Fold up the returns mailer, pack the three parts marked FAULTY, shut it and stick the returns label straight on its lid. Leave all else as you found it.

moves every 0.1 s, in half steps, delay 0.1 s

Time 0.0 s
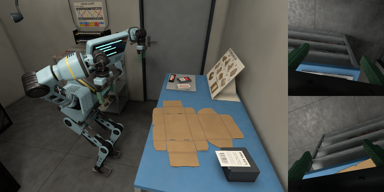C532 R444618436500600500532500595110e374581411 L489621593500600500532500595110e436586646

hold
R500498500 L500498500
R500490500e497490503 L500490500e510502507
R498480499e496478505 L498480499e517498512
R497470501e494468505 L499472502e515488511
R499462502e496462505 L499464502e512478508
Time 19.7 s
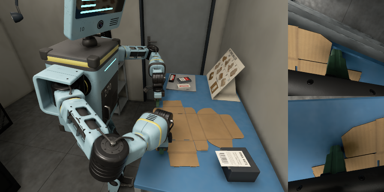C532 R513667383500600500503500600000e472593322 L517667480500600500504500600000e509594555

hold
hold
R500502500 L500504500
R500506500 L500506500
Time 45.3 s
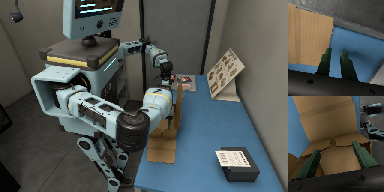C532 R515651409499600500401499516069e488585338 L533659507500600500517500599020e496585572

L502500501500500500500
R496518499499500502492 L500500500500500500480
R497520497 L498514499
R499522497 L496536499500498500500e506506495
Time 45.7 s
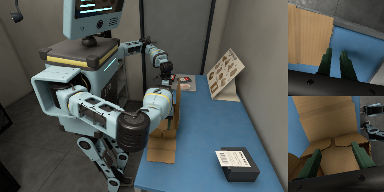C532 R515651409498600500401498516061e488585338 L533659507500600500517500599011e496585572

R499524497 L496544499
R499526497 L499540497500498500500
L499526497
L500512500
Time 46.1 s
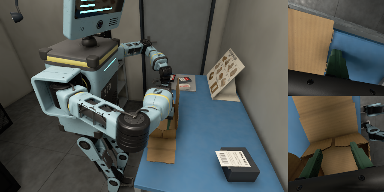C532 R515651409499600500401499516060e488586338 L532668507500600500515500599000e497587570

hold
hold
L502504494
L499502489
L499502483
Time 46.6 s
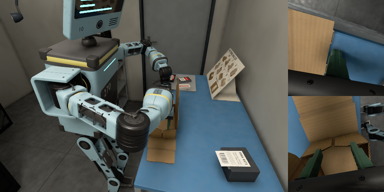C532 R515651409499600500401499516060e488586338 L532668507500600500515500599000e497588570

L499502483
L500502487
hold
hold
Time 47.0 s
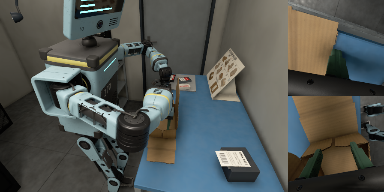C532 R515651409499600500401499516060e488586338 L532668505500600501515499599000e498588569

L502498492
L502492494
L502488492493502502500
L502486492485500502500
L501484490474500504500
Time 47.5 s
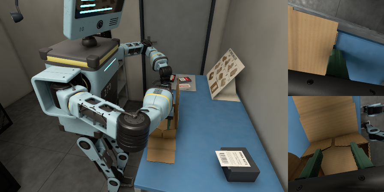C532 R515651409499600500401499516060e488586338 L532666505500600496515504599000e496587571

L500480487465502506500
L499476483458500508500
L497472476451500508500
L497468463452500506500
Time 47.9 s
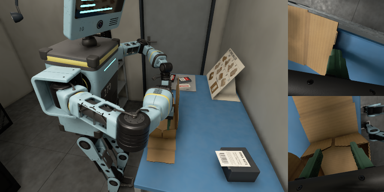C532 R515651409499600500401499516060e488586338 L531662504495596472514528595000e490587576

L494468452456500505500
L492478439465502506500
L494490439475500505500
R497526497 L494504450e519504487
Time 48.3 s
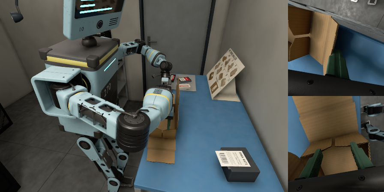C532 R515651409499600500401499516060e488586338 L530656493491583445512556582000e486589579

L497516463496500501500
L496534472
L500546487
L500526494504500499500
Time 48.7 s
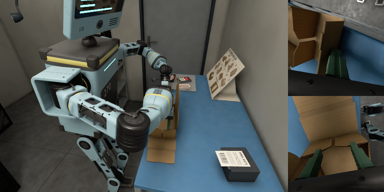C532 R515651409499600500401499516060e488586338 L529662488491582443512557581000e489591576

L501494490509500499500
L498468480517500499500
L498456472524502497500
L495454461533502495500
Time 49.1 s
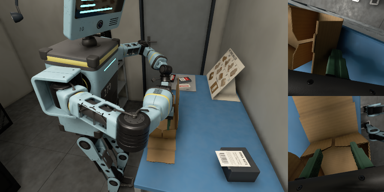C532 R515651409499600500401499516060e488586338 L529658486493587451513549586000e492590575

L494456452540500493500
L494462444542500494500e577460419
L494470439542500494500e579458401
L494482438542500492500e575466387
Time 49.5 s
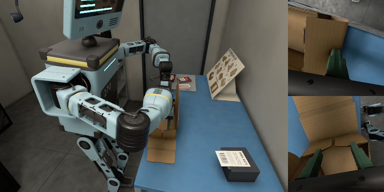C532 R515651409499600500401499516060e488585338 L527649474497598482515519597000e509581557

L495492442538500493500e563474383
L499498464525500495500
L502500488
hold
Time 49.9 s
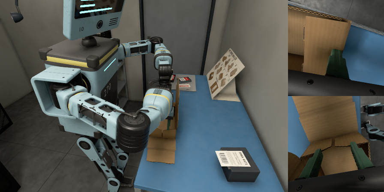C532 R515651409499600501401499516060e488586338 L525647466500600500515500599000e517577541

hold
hold
L503502499500500500540
L502502501500500500540
